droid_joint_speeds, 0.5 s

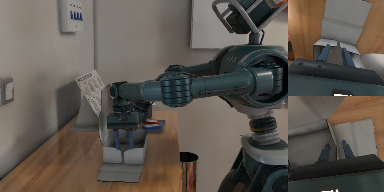R joints 75 35 -91 103 -126 77 -106, 508 -121 48, 38 0 -93, -3 -100 -1, 40. L joints 86 26 -96 82 -89 83 -37, 505 114 75, -6 -1 -100, 100 -4 -6, 39. Torso joints 433. Base. Camera 387 1219 480, 4 -98 -19, -100 -5 1

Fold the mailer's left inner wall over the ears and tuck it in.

[-0.06, -0.03, -0.03, -0.06, -0.06, -0.05, 0.02, 1.00, 0.00, 0.00, 0.00, 0.00, 0.00, 0.00, 0.00, 0.64, 0.000, 0.000, 0.000, 0.000]
